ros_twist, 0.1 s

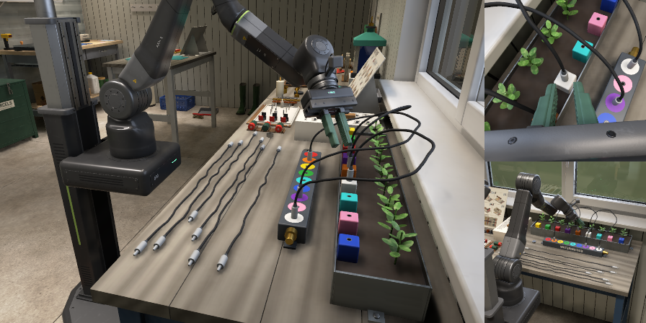R 697 -192 1012, 36 -59 -72, -86 -51 0, 19. Base. Camera 678 -957 1278, -24 89 -39, 97 25 -1

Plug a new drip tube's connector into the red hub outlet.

twist: {linear: {x: -0.118, y: 0.109, z: 0.199}, angular: {x: 0.57, y: 0.27, z: -0.19}}
gripper: {position: 0.019}
cmd_vel: {linear: {x: 0.000, y: 0.000}, angular: {z: 0.00}}
